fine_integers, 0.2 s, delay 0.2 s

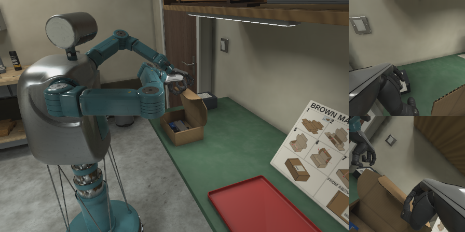R 529 36 1070, 37 9 -92, 90 20 38, 0, tips 17 40 105, 19 50 108, 6 44 69. L 596 257 1012, 16 -55 -82, -96 -28 0, 31, tips 16 -15 107, 16 -78 107, 6 -44 75. Base. Camera 341 -1019 1496, 12 88 -46, 99 -16 -5
52894,3590,106970,17918,22336,4489,0,1678,4033,10522,1931,5030,10754,644,4380,6867,59562,25656,101158,21549,-16200,6779,3065,1579,-1532,10721,1592,-7831,10721,595,-4363,7485,0,0,0

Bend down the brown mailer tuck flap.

52770,3517,113196,17945,22331,4444,25,1777,4462,10347,2048,4477,10406,643,4379,6697,59552,25692,101136,21551,-16204,6779,3036,1580,-1579,10766,1574,-7863,10761,596,-4432,7426,0,-7,1
